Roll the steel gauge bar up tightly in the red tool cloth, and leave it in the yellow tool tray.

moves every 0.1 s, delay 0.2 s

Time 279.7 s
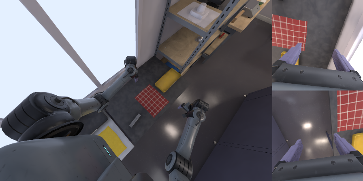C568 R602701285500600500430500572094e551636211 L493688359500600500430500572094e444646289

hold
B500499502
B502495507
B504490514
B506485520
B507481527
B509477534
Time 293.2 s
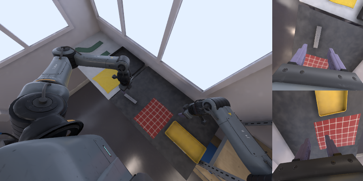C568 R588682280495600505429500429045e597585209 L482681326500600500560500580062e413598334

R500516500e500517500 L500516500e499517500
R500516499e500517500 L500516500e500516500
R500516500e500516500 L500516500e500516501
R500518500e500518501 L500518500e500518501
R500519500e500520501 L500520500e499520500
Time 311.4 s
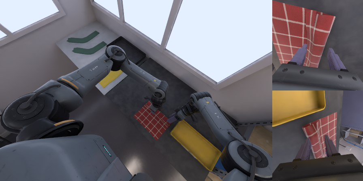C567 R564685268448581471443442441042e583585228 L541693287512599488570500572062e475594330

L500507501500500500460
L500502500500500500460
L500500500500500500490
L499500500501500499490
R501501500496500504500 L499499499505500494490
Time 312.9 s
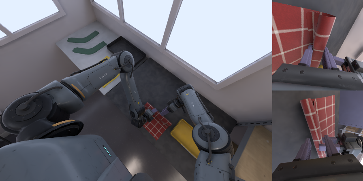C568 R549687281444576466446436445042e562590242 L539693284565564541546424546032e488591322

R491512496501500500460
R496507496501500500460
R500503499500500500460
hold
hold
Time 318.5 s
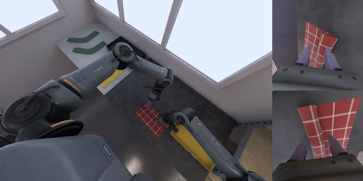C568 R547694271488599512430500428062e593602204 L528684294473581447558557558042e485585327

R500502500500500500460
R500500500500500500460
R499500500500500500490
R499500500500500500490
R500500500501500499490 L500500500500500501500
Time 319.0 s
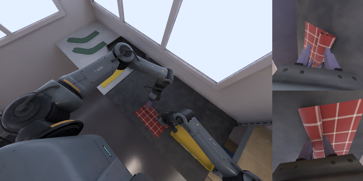C568 R547696271488598512430500429032e592603204 L528685294473581447558557558042e485585327

R499499500506500495490 L500501500497500504500
R499497499511500489500 L502501500494500506500e521501483
R499496498516500483500 L506500496495500504500
R498495498520500480500e503504487 L510499493
R497494498520500481500e503502490 L512500488
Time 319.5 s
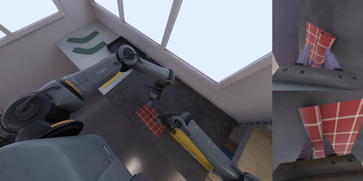C568 R547695271500597524431518429032e594604200 L528685294469576443554564555042e491586321

R497495498518500483500e502497499 L515500485
R497495499516500484500e500485519 L517500483
R497495498516500485500 L518502482
R498496498516501485500 L518503480
R501497498513501488500 L514506480
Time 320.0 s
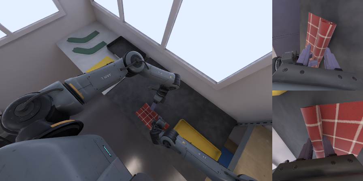C568 R545694270531577556446562444032e593598208 L536685286468575443554564554042e499588314

R501497499 L506511481
L500514484
L497513489
R499499501501500500500 L495510495500500500460
L497504499500500500460
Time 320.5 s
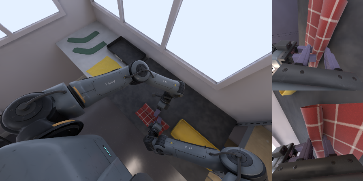C568 R545693269541564565455576454032e586593222 L540690276468575442554564554042e501593308

L499501500500500500460
hold
L500500499500500500469
L500499499
R502498502501500500515
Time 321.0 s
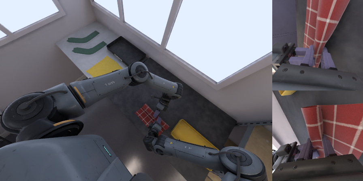C568 R545693269540564566455576453032e585593222 L539692276468576443554564555024e501593309

R501498502501500500508
hold
hold
hold
R500501499
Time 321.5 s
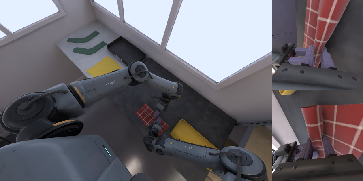C568 R545692269540564566455576454044e585593222 L539692275468576443554564555024e501594309

hold
hold
R499497499
R494492494 L500498500
R494488488498500501500 L499499500501500499500
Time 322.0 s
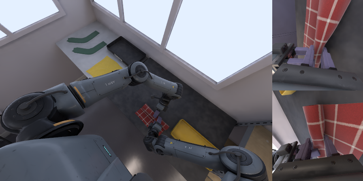C568 R545692269540563566455577454040e585592223 L539692275468576443554564555024e501594309

R501486481494500505500 L499499499505500495500
R510487477491500510500e534495449 L499498499510500490500e477490530
R517489478488500513500e536501428 L500498499513500487500
R521490480486500515500e528508419 L499499499515500485500
R522492481485500516500e516507434 L499500499515500484500
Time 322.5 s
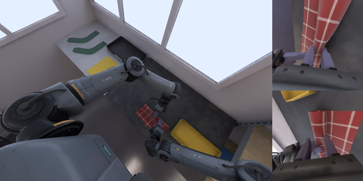C568 R546686260533574559448566446040e599592201 L539693275477585453560551562024e492591319

R521494484484500516500 L499501499515500484500
R518496488481500517500 L499502500517500483500
R514497494478500520500 L499503499521500480500
R508499498476500523500 L498503499523500477500
R504500501475500524500 L498502498523500477500e503506496
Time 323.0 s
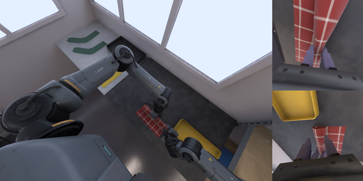C568 R557682251506595532433527431040e605588182 L538693274508598483570507571024e483588327

R501501503475499524500e495490534 L498501499523500477500
R501502504477499523500 L498502500523500478500
R501502503480500520500 L497503499521500480500
R500503502483500516500e486502536 L497503499519500482500
R500503502488500512500 L498503499516500486515
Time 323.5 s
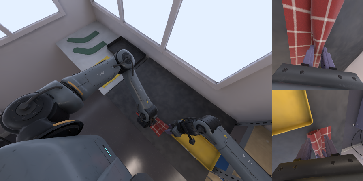C568 R559682252464592488434466433040e601586198 L537693272549583525559447561024e487596321

L500503500509500493508
R500500501
hold
hold
hold
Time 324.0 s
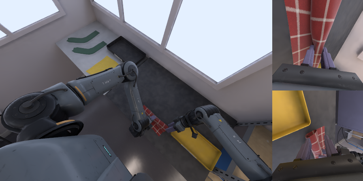C568 R559683252451584476440448439040e598586206 L536693272562568539548428550037e489601316

R499501500499500501505 L499499499
R498503502497500503500e494498513 L495496495
R497504503496500504500 L491494492497500503513
L490491494490500510500
R498501502499500500497 L493489498484500516522e460510525
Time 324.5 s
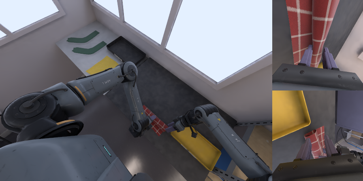C568 R558684253449582473442444441045e596586210 L534693270561569538549429550033e486604318

R494500506 L495491505480500520500e468499522
R491500509 L496494510478500521530
R491500510501500500507 L497497515479500521500
R492500508 L498499515480500520500
R496501504500500500500 L499502510483500517500
